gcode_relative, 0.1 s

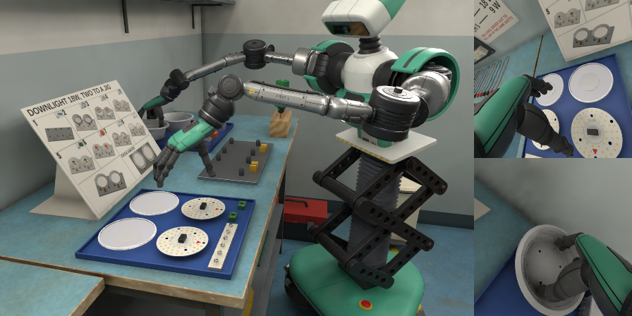R 695 -465 836, 5 -4 -100, 84 -54 7, 83, tips 18 12 126, 22 111 122, 4 110 125, -10 40 66, -21 39 59. L 727 173 901, -1 0 -100, -99 13 1, 96, tips 15 12 123, 21 -106 124, 4 -106 125, -13 -107 122, -28 -104 102. Base. Camera 906 897 1229, -36 -86 -36, -92 38 0

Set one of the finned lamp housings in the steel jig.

T1 G91 G1 X-0.2 Y0.2 Z4.4 A0.0 B0.0 C0.0 S96.0
